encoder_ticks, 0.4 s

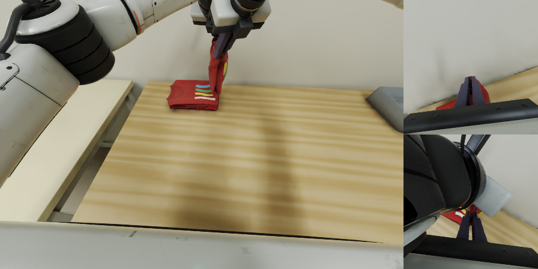R joints 111 21 -94 80 86 -69 41, 632 -30 236, 54 21 -82, 36 -93 0, 8. L joints 101 -4 -87 38 69 -58 -145, 772 -30 238, 73 -17 -66, -23 -97 0, 8. Torso joints 273. Base. Head 3 53. Camera 144 4 434, 60 3 -80, 5 -100 0
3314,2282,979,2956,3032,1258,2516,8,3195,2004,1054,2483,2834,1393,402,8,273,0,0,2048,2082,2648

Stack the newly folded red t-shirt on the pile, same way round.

3304,2293,959,2989,3019,1279,2541,5,3175,2018,1047,2514,2820,1397,426,5,274,0,0,2048,2082,2647
